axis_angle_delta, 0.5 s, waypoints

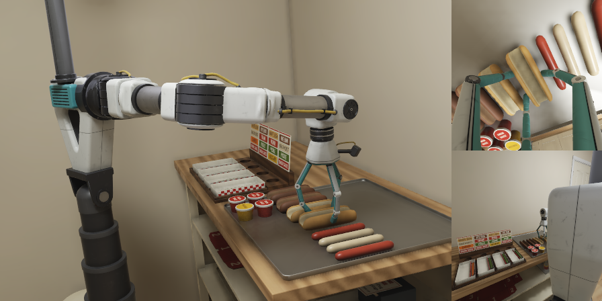R 336 -629 40, 2 3 -100, -100 -1 -2, 65, tips 0 -38 199, 36 21 199, -33 17 199. Base. Camera -625 -1296 504, 67 71 -23, 71 -70 -10

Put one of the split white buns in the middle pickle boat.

position: 0.0 0.0 4.3; rotation: 0.17 0.98 -0.06 0.1; gripper: 4.9; thumb: 0.0 -0.1 0.0; index: -0.4 -0.2 0.0; middle: 0.3 0.0 0.0
